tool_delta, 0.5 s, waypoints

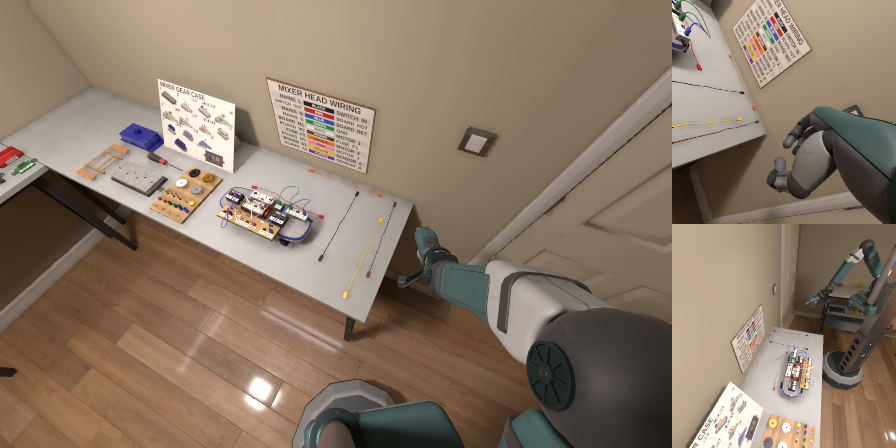R 242 683 340, 20 96 21, -3 -20 98, 8, tips 18 30 106, 18 64 107, 6 43 74. Base. Head 82 58. Camera 931, 0 85 53, 100 0 0

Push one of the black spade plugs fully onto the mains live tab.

R500501500500500500499t500499500i500499500m500500500 B662524671
